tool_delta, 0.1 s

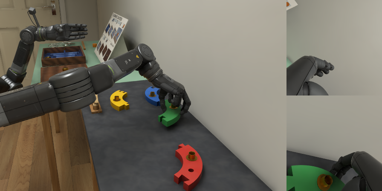R 107 416 879, 7 100 -6, 97 -8 -21, 44, tips 15 15 124, 24 73 125, 6 74 125, -10 43 56, -22 42 51. L -300 183 1205, 72 -9 -69, -69 1 -72, 96, tips 15 12 123, 21 -106 124, 4 -106 125, -13 -107 122, -28 -104 102. Camera 1255, 0 38 93, 100 0 0

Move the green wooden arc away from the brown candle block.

R500501506500499503486t502523496i499488497m500490497r500500500l500500500 L500500500500500500500
